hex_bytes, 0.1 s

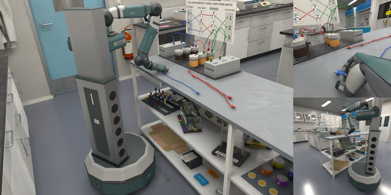R 77 639 1720, 30 69 66, 91 1 -42, 2, tips 17 34 105, 18 59 108, 6 43 68. Base. Camera 1437, -4 44 90, 100 8 0

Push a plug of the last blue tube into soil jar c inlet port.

82F7FF7D1800800800FE880D81B7F280D7E47F280180D7DD800800800
